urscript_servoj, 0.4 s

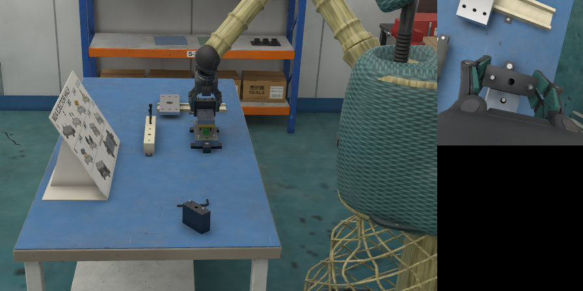R joints 144 29 23 117 -77 -65 -44, 676 -317 105, 9 -42 -90, -97 -22 0, 80. Torso joints 519. Base. Camera 320 1801 922, 13 -90 -42, -99 -16 3
servoj([2.5089, 0.5059, 0.4037, 2.0431, -1.3384, -1.1269, -0.7740])
rq_move(73)
set_torso([0.519])
set_base([0.000, 0.000, 0.0000])

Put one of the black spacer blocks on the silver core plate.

servoj([2.4866, 0.4923, 0.3979, 2.0476, -1.3531, -1.1023, -0.7494])
rq_move(96)
set_base([0.000, 0.000, -0.0003])
